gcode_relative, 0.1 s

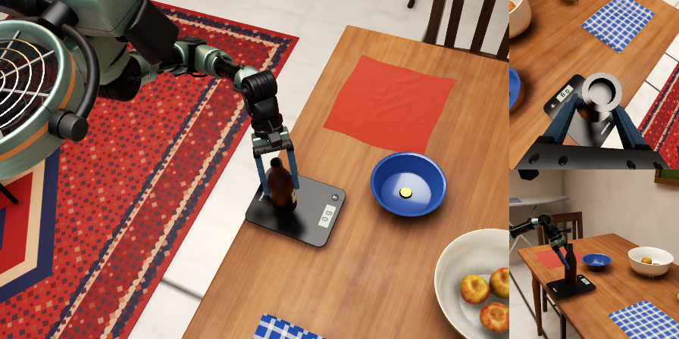R 399 25 904, 32 -44 -84, -81 -59 0, 58. Camera 735 -452 1957, -34 40 -85, 89 44 -14

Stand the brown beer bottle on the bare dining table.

G91 G1 X5.8 Y-21.6 Z-0.2 A0.2 B0.3 C-3.1 S45.8
